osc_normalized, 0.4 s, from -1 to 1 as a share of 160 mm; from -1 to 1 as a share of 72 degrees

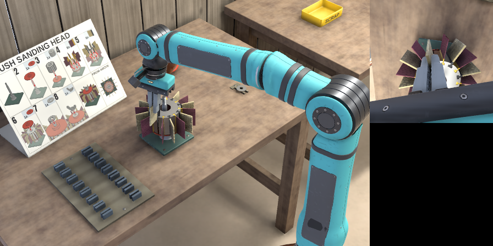R 596 169 976, -1 10 -100, 89 46 4, 3. Camera -522 830 2025, 62 -43 -65, -59 -81 -3

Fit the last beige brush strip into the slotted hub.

[-0.002, 0.022, -0.296, -0.024, -0.002, 0.008, 0.99]
